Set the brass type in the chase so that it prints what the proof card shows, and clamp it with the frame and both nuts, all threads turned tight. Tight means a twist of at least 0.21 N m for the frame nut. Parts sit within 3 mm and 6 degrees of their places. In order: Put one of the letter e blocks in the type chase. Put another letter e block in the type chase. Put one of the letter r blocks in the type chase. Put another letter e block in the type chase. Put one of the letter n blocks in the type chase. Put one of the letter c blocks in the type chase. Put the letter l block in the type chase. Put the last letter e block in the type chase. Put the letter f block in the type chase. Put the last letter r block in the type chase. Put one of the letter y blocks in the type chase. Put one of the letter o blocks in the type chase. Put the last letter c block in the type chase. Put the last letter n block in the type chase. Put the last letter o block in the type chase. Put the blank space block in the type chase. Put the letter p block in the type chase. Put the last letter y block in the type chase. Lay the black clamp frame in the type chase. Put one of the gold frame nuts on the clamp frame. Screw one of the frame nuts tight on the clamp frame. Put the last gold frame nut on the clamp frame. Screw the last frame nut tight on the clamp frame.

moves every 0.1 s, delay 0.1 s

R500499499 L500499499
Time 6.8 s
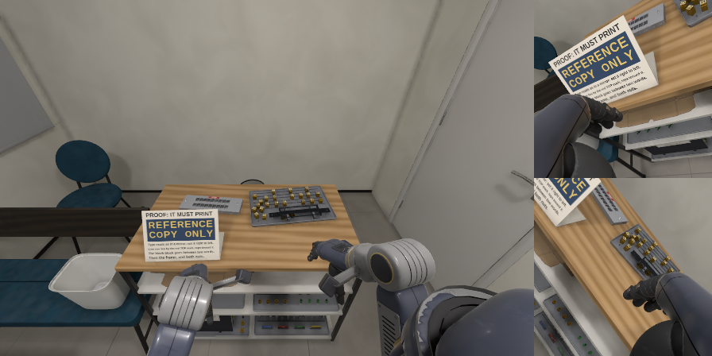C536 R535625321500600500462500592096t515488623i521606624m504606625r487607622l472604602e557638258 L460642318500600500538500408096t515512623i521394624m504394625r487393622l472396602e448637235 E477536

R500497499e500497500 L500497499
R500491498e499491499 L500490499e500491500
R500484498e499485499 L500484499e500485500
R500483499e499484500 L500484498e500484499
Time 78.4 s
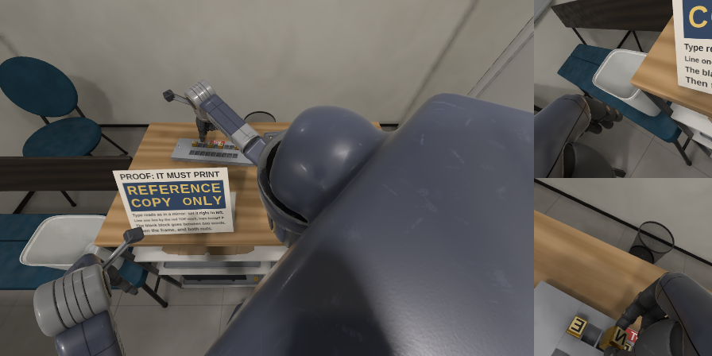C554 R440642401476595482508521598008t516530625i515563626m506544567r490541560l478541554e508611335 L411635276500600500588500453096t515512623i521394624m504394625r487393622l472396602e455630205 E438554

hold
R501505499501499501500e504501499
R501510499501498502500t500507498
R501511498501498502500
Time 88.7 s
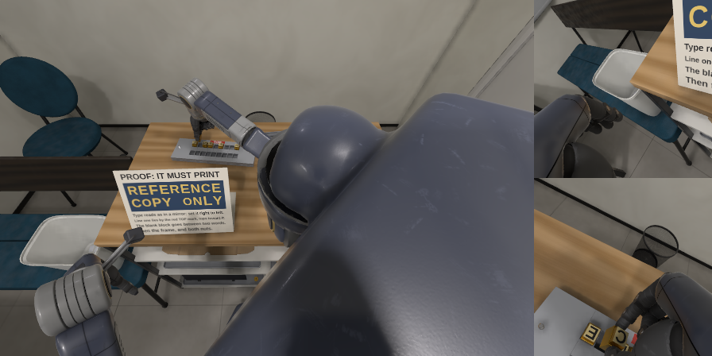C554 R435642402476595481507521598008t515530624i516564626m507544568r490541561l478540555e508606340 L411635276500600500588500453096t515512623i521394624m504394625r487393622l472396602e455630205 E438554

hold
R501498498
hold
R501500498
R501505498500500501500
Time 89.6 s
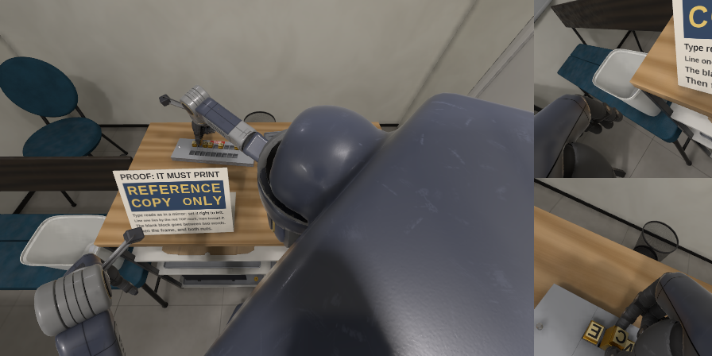C554 R435647402475595482508521597008t515530624i516564626m507544568r490541561l478540555e508608338 L411635276500600500588500453096t515512623i521394624m504394625r487393622l472396602e455630205 E438554

R501503499
R503501501
R504499502502500499500
R501499499506500493500
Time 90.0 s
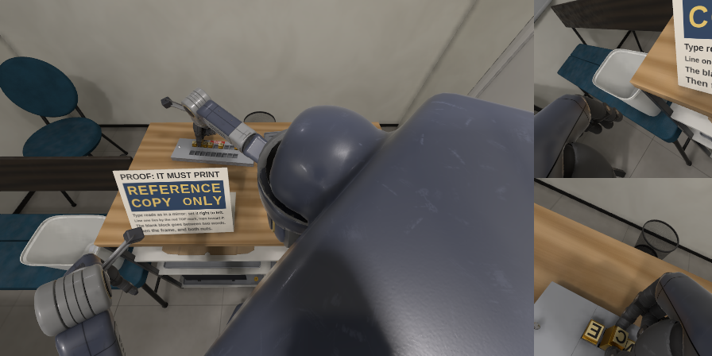C554 R436648402475595482508521597008t515530624i516563626m507544568r490541561l478540555e509608337 L411635276500600500588500453096t515512623i521394624m504394625r487393622l472396602e455630205 E438554

R497500496509500487500e492494505
R494502495509499485500e486490507
R494503496506499486500
R496502497503500491500
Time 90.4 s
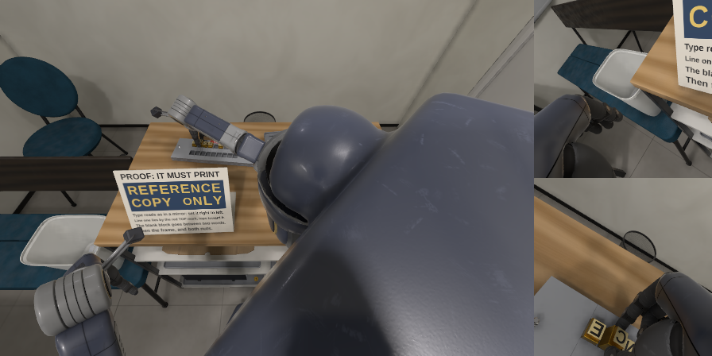C554 R435649402493600493510508599008t516530624i516563626m507544568r490541561l478540555e506606339 L411635277500600500588500453096t515512623i521394624m504394625r487393622l472396602e455631205 E438554

R498501498
R500500498
hold
hold
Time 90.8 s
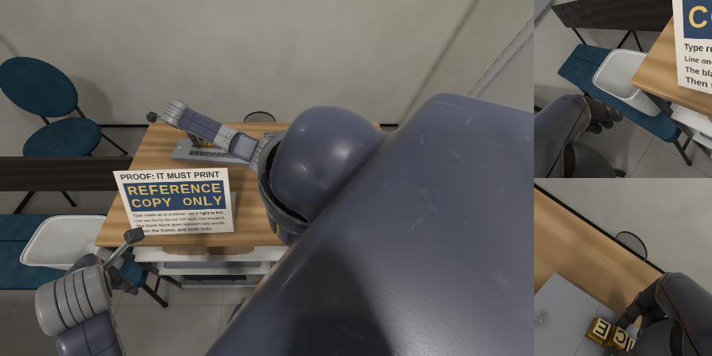C554 R434650402498600495510505599008t516530624i516563626m507544568r490541561l478540555e502605340 L411635276500600500588500453096t515512623i521394624m504394625r487393622l472396602e455630205 E438554

hold
Rt501503499i500497499r500500499
Rt501500500i501500500r500500499
Rt500498500i500502500r500500501
Rt500497500i500503500r500500501
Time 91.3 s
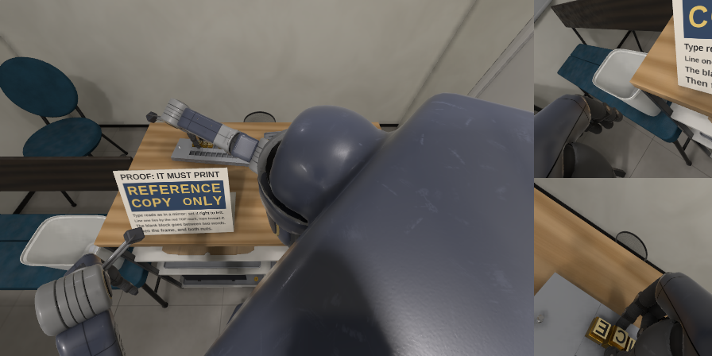C554 R434650401498600495510505599009t516530624i516564625m507544568r490541560l478540554e502605340 L411635276500600500588500453096t515512623i521394624m504394625r487393622l472396602e455630205 E438554

Rt500496500i500504500
Ri500504500
Rt500498500i500504500
Ri500504501
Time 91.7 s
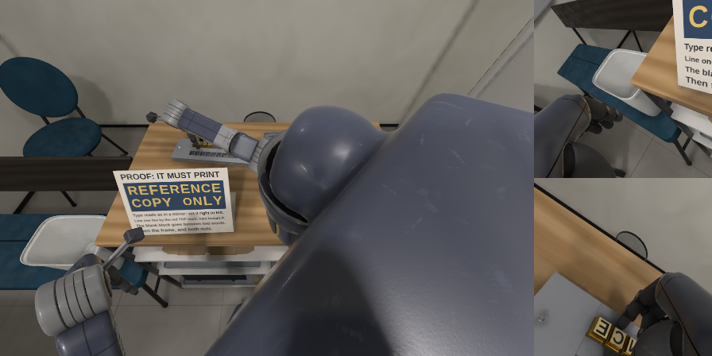C554 R434650401498600495510505599015t516525625i516567625m507544568r490541561l478540554e502605340 L411635277500600500588500453096t515512623i521394624m504394625r487393622l472396602e455630205 E438554

R501497499i499504501
R501492499
R500486499i499501500m500500501l500500501
R500480499t499500500i500498500m500500503r500500502l500500502
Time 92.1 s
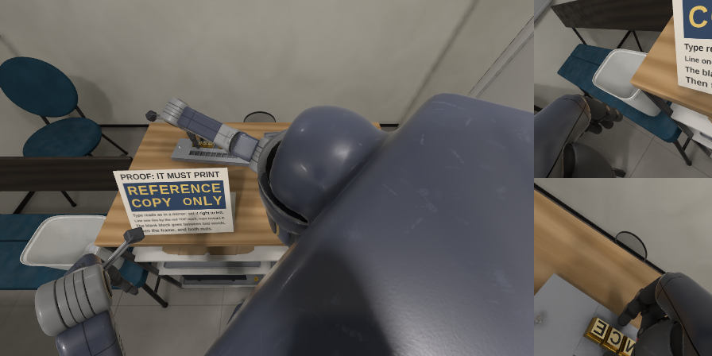C554 R434648401498600495510506599017t516525624i515571626m507544568r490541561l478540554e502605340 L411635276500600500588500453096t515512623i521394624m504394625r487393622l472396602e455630205 E438554

R505480499501501500500t499504499i500494499m499500506r500499505l501499505
R514486499501504500500t500506499i501493498m500500502r500500502l501499502
R525492499500507500500t500502500i500496499m500500503r500500503l500499503
R534494499500508499500t500503499i500496499m500500499r500500499l500500499
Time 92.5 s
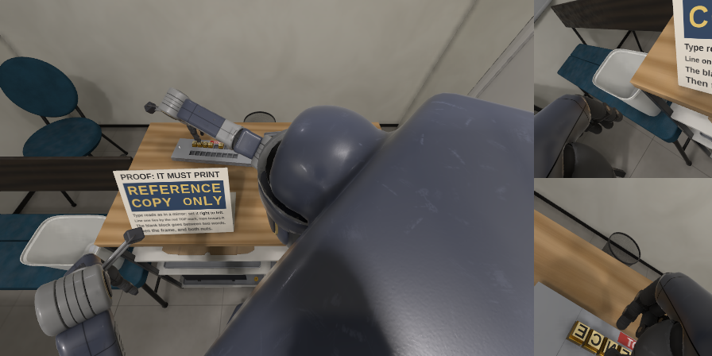C554 R439641402498600496515505599010t516529624i516565625m506543572r490541564l479539558e504604341 L411635276500600500588500453096t515512623i521394624m504394625r487393622l472396602e455630205 E438554

R542494500500511499500t500502500m500500497r500500497l500501498e523507497
R547495500500513500500t499498501i499502501m500500501r500500501l500500501e525508495
R550497500500514500500l500500502e524509491
R551497500500516499500m500500502r500500502l500500502e521509490
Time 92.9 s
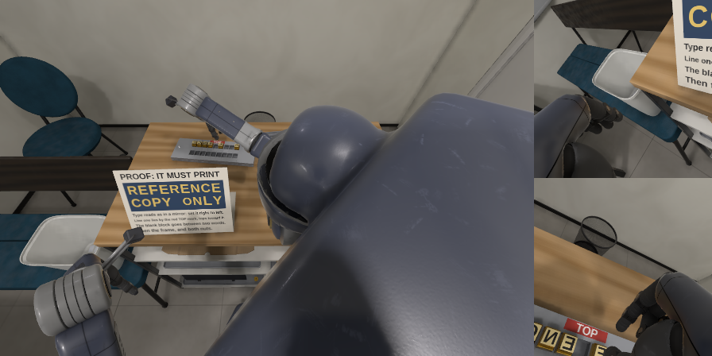C554 R457639402497600496532504595010t515529624i515564625m507543572r490540564l478539558e514607338 L411635276500600500588500453096t515512623i521394624m504394625r487393622l472396602e455630205 E438554

R551497500501516499500t500499500i500501500m500501501r500500501e520508490
R550498499501516499500e519508490
R551499499500516499500e518506490
R551499500500516499500
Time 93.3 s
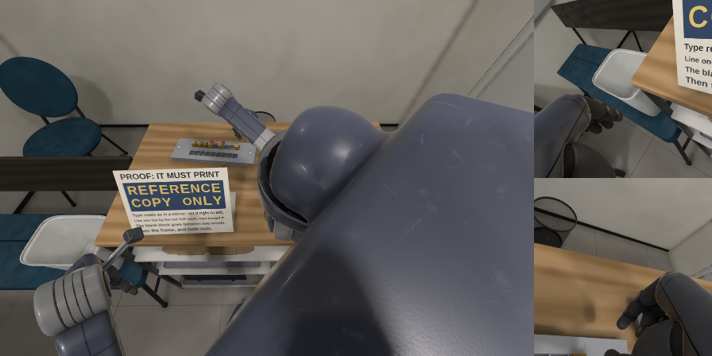C554 R480639402497600498554503584013t515527625i515566625m507544574r490540566l478540559e523611333 L411635276500600500588500453096t515512623i521394624m504394625r487393622l472396602e455630205 E438554

R550499500500516499500
R550500500500516499500
R551500500500516499500
R551500499500516499500e515501492
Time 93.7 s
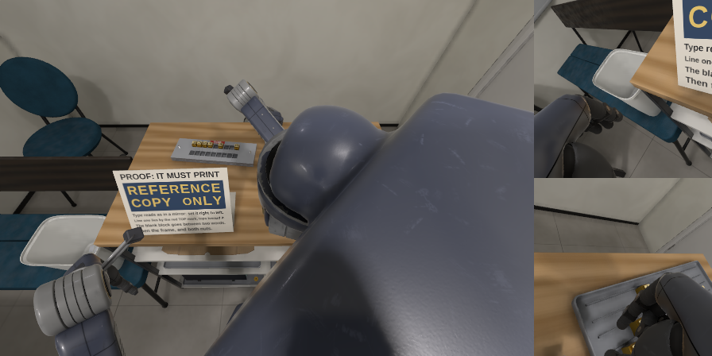C554 R502639403498600499573503568013t515527625i515566625m507544574r490540566l478540559e530614328 L411635276500600500588500453096t515512623i521394624m504394625r487393622l472396602e455630205 E438554

R551501500501516499500e515499494
R551501500501515499500e513499495
R550502500500516499500e511499496
R550502500500516499500e510498498
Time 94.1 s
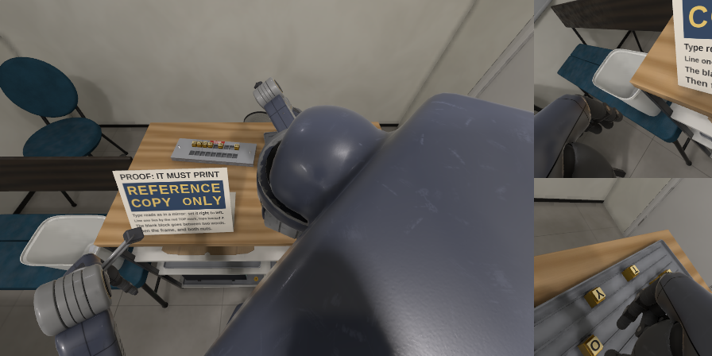C554 R528640403498600499589502546013t515527625i515566625m507544574r490540566l478540559e538615324 L411635276500600500588500453096t515512623i521394624m504394625r487393622l472396602e455630205 E438554

R550502500500515499500e510497498
R548503500500515499500e510495499
R542504500500514499500
R535504499500512499500
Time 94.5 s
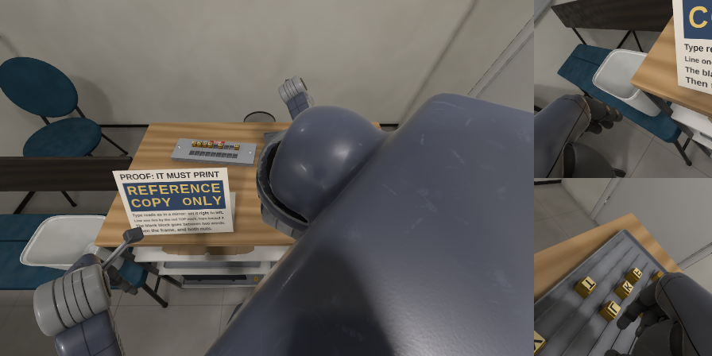C554 R546642403499600499596501527013t515527625i515566625m507544574r490540566l478540559e541613324 L411635277500600500588500453096t515512623i521394624m504394625r487393622l472396602e455630205 E438554

R526504499501510499500
R517504499501507499500
R509503499500504500500
R504501499500502500500
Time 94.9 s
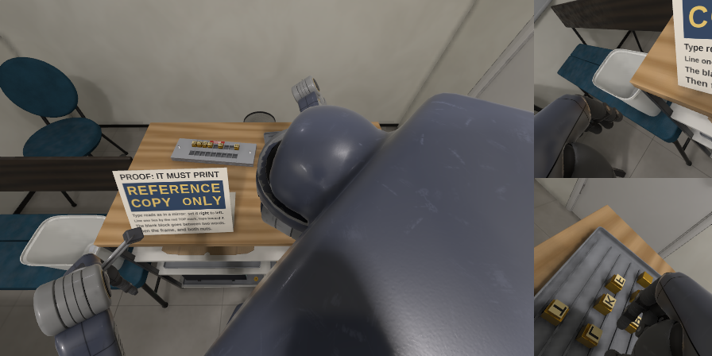C554 R556644403500600500599500514013t515527625i515566625m507544574r490540566l478540559e543612324 L411635276500600500588500453096t515512623i521394624m504394625r487393622l472396602e455630205 E438554

hold
hold
R499504505
R498509511
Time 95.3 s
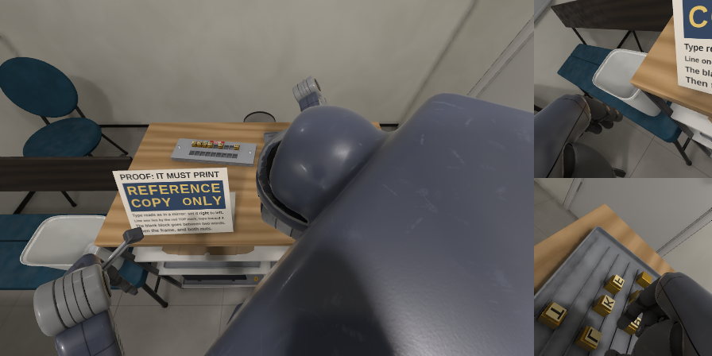C554 R557644404500600500599500513013t515527625i515566625m507544574r490540566l478540559e543612325 L411635276500600500588500453096t515512623i521394624m504394625r487393622l472396602e455630205 E438554

R499512510
R499513505
R500511502
R500508499
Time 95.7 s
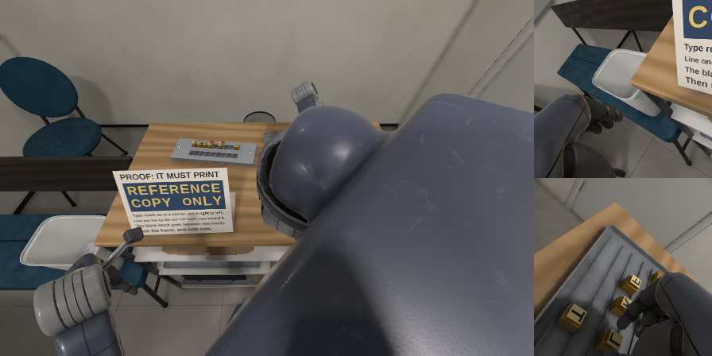C554 R556650408500600499599500513013t515527625i515566625m507544574r490540566l478540559e541611327 L411635276500600500588500453096t515512623i521394624m504394625r487393622l472396602e455630205 E438554

R500504498
hold
hold
Rt500505500i500496500
Rt500506500i500495500
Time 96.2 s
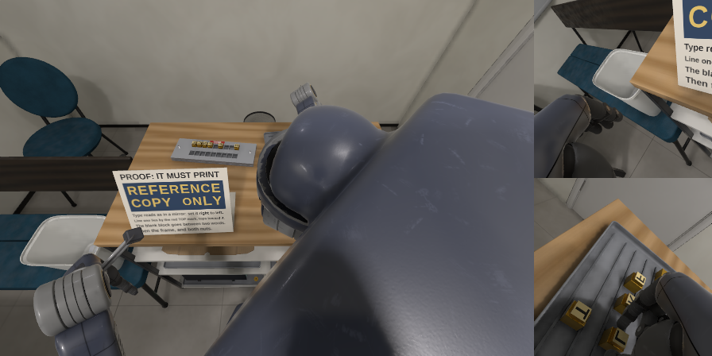C554 R556652408500600500599500513012t515528625i515566625m507544574r490540566l478540559e540611327 L411635276500600500588500453096t515512623i521394624m504394625r487393622l472396602e455630205 E438554

Ri500495500
Rt500501500i501495500
Rt501504499i501497499
Rt501506498i501495498m500500497r500500497l501500498
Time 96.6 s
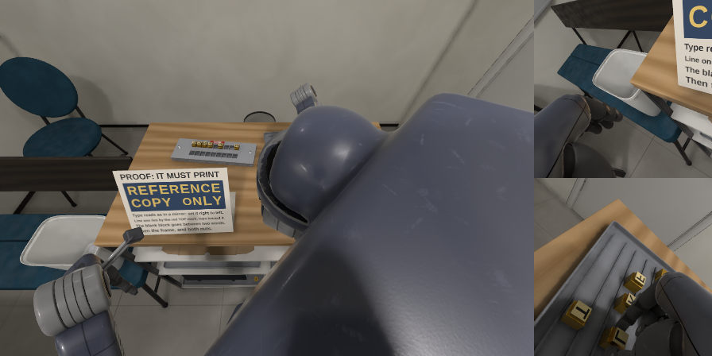C554 R556652408500600500599500513007t515531625i516561626m507544574r490540566l478540559e540611327 L411635276500600500588500453096t515512623i521394624m504394625r487393622l472396602e455630205 E438554

Rt501508498i501495498
Ri500494499m500500497l501500497
Rt500506499m500500497r500500497
R501499499m500500497l500500498
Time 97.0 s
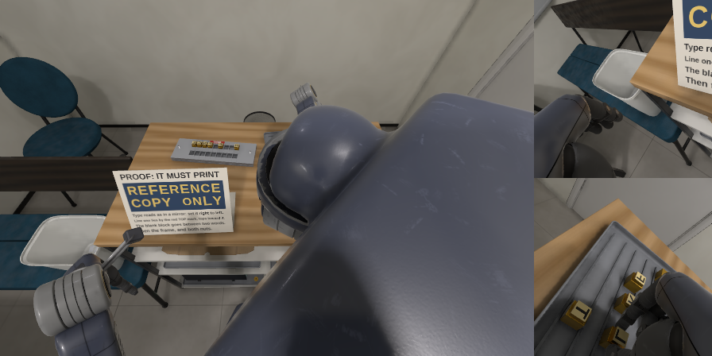C554 R556652408500600500599500513005t515533624i515562626m507544571r491540563l479540557e540611327 L411635276500600500588500453096t515512623i521394624m504394625r487393622l472396602e455630205 E438554

hold
Rm500500498r499501498l500501498
hold
hold
R500500499
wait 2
R501495499
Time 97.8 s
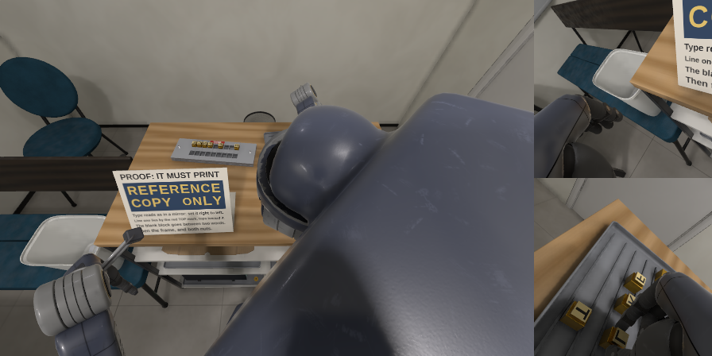C554 R556652408500600500599500513006t515532625i515561626m507544567r490541560l479541554e540611327 L411635277500600500588500453096t515512623i521394624m504394625r487393622l472396602e455630205 E438554

R501489499
R501482499
R499479498500499500500e506494504
R492482498501495500500
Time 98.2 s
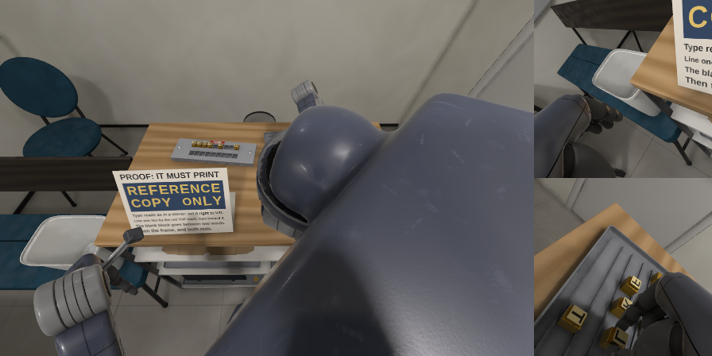C554 R556647408500600500599500513006t515532625i515561626m507544567r490541560l479541554e542610328 L411635276500600500588500453096t515512623i521394624m504394625r487393622l472396602e455630205 E438554

R485488497501491499500
R476493495501487499500
R469493494502482499500
R463494493502477499500
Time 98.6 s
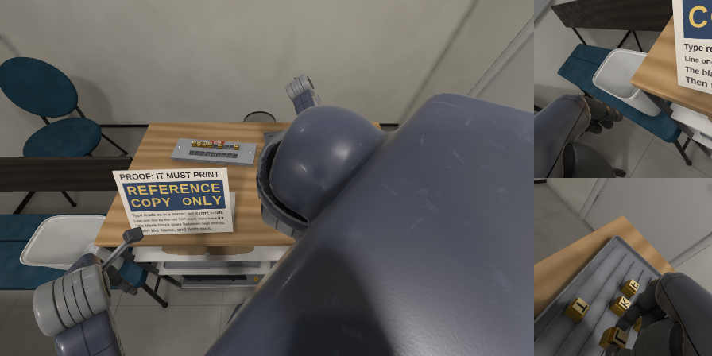C554 R550642407501600501597499526006t515532625i515561626m507544567r490541560l479541554e542612325 L411635276500600500588500453096t515512623i521394624m504394625r487393622l472396602e455630205 E438554

R460495492502474499500
R458496492503472500500e490516481
R458496492503471500500e483519479
R458496493503471500500e480518479
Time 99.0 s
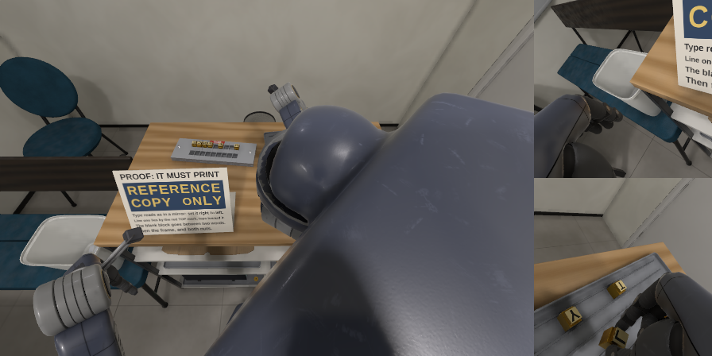C554 R532641405501600505580496560006t515532625i515561626m507544567r490541560l479541554e539618318 L411635276500600500588500453096t515512623i521394624m504394625r487393622l472396602e455630205 E438554

R459496493503471500500e483515480
R459497492504471501500
R459497492504471502500e489510484
R459497493503471502500e490507488
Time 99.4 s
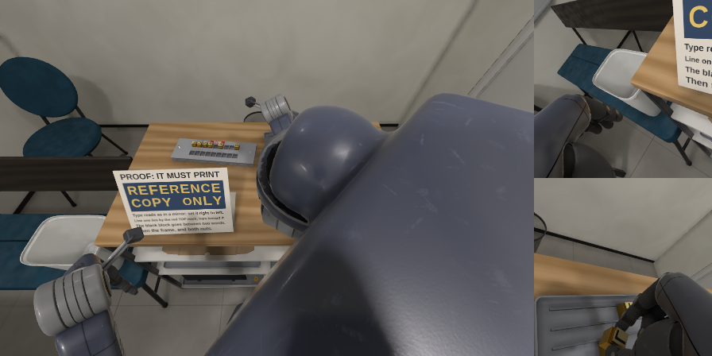C554 R513639402498600510546492589006t515532625i515561626m507544567r490541560l479541554e532625309 L411635277500600500588500453096t515512623i521394624m504394625r487393622l472396602e455630205 E438554

R458498493503471502500e495503492
R458498493503471502500e500501496
R459499493502471502500
R460498493502471503500
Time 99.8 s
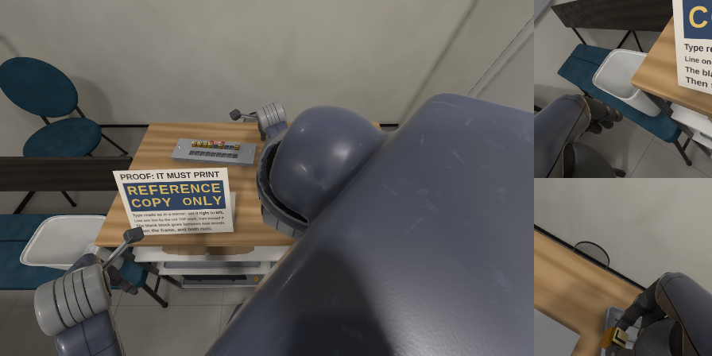C554 R494639400491599511503489599006t515532625i515561626m507544567r490541560l479541554e530627305 L411635277500600500588500453096t515512623i521394624m504394625r487393622l472396602e455630205 E438554

R459499493502471503500
R459499493501470503500
R458499494501470504500
R459500494501471504500e506488524
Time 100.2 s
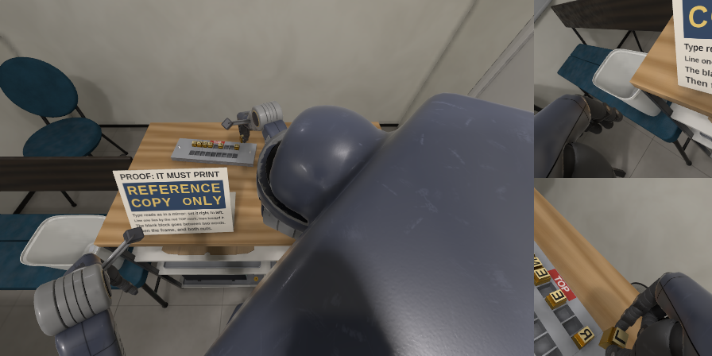C554 R475639397483598508459486590006t515532625i515561626m507544567r490541560l479541554e531625309 L411635277500600500588500453096t515512623i521394624m504394625r487393622l472396602e455630205 E438554

R459500493500471504500
R459500494500471504500
R458501494500471503500
R460502495499472503500
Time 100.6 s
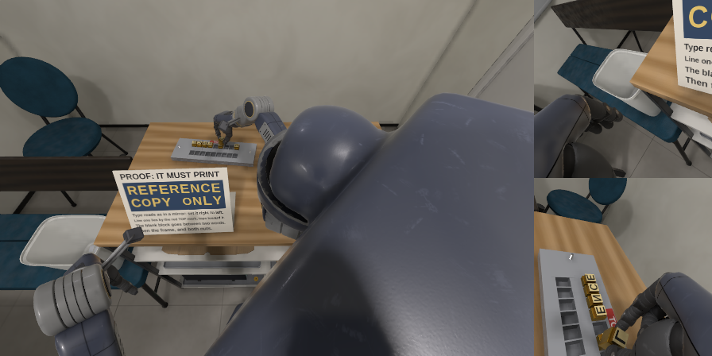C554 R456639395476597499425482564006t515532625i515561626m507544567r490541560l479541554e532619320 L411635277500600500588500453096t515512623i521394624m504394625r487393622l472396602e455630205 E438554

R462502495499473503500
R468502495499476503500
R474502496499480503500
R483502497499485502500
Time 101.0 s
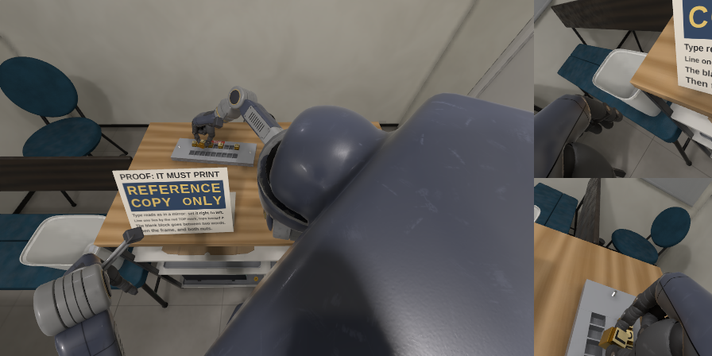C554 R440641392475596488406480529006t515532625i515561626m507544567r490541560l479541554e524611334 L411635276500600500588500453096t515512623i521394624m504394625r487393622l472396602e455630205 E438554

R490502498499489501500
R495501498500494501500
hold
hold
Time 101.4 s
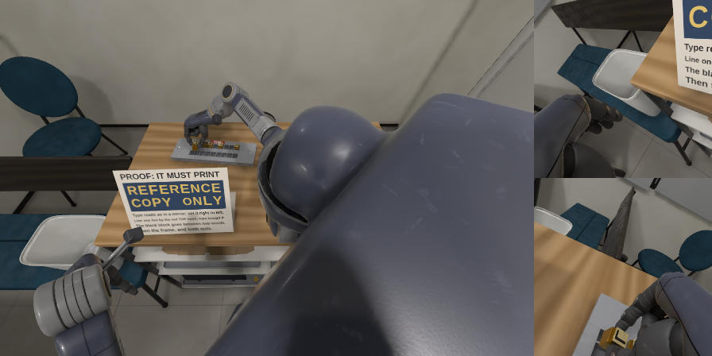C554 R434642392476595482403478512006t515532625i515561626m507544567r490541560l479541554e518606339 L411635276500600500588500453096t515512623i521394624m504394625r487393622l472396602e455630205 E438554

hold
R501505499499501500500
R501511499497502500500
R501511499
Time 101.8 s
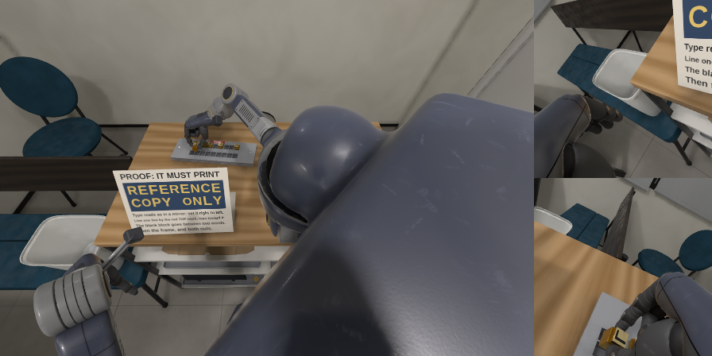C554 R434645391475595480404478514006t515532625i515561626m507544567r490541560l479541554e517607339 L411635276500600500588500453096t515512623i521394624m504394625r487393622l472396602e455630205 E438554

R501508499
R500505498
R501503499
R503501501
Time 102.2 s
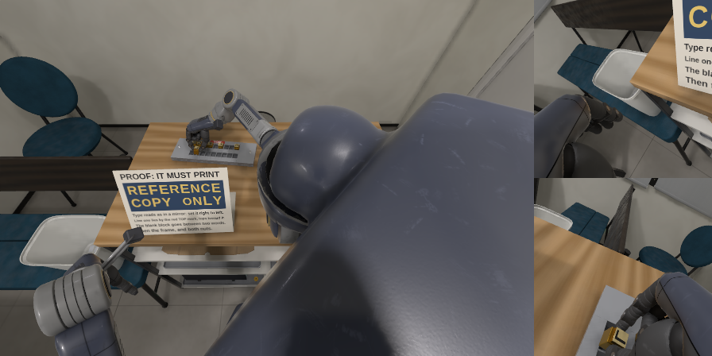C554 R434648391475595480404478515006t515532625i515561626m507544567r490541560l479541554e517607338 L411635276500600500588500453096t515512623i521394624m504394625r487393622l472396602e455630205 E438554

R504499502501500499500
R501499499505501493500e504496503
R497500496510500487500
R495502495509500484500
